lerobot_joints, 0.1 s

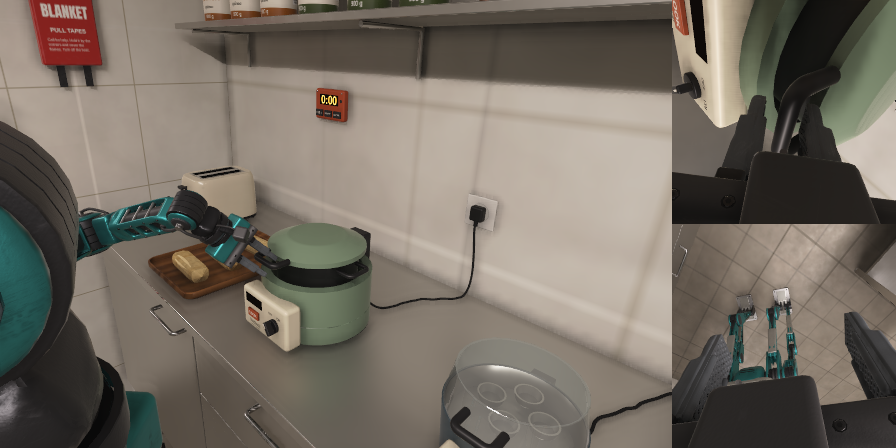R joints 142 28 -126 68 -47 101 -150, 483 -226 374, 0 0 -100, 0 -100 0, 94. L joints 141 104 -123 124 -126 82 -29, 410 510 202, 60 38 -70, 50 50 70, 30. Torso joints 232. Camera 584 -316 628, -2 93 -37, 100 4 2
{"right_j1.pos": 142.2, "right_j2.pos": 28.2, "right_j3.pos": -126.2, "right_j4.pos": 68.4, "right_j5.pos": -46.9, "right_j6.pos": 101.5, "right_j7.pos": -150.2, "right_grip.pos": 100, "left_j1.pos": 140.7, "left_j2.pos": 103.7, "left_j3.pos": -123.3, "left_j4.pos": 124.0, "left_j5.pos": -126.3, "left_j6.pos": 81.8, "left_j7.pos": -28.8, "left_grip.pos": 32, "t1.pos": 232.0}

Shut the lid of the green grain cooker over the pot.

{"right_j1.pos": 142.3, "right_j2.pos": 28.3, "right_j3.pos": -126.2, "right_j4.pos": 68.5, "right_j5.pos": -46.9, "right_j6.pos": 101.5, "right_j7.pos": -150.2, "right_grip.pos": 100, "left_j1.pos": 141.1, "left_j2.pos": 104.2, "left_j3.pos": -121.3, "left_j4.pos": 125.8, "left_j5.pos": -125.2, "left_j6.pos": 84.4, "left_j7.pos": -28.9, "left_grip.pos": 32, "t1.pos": 232.0}
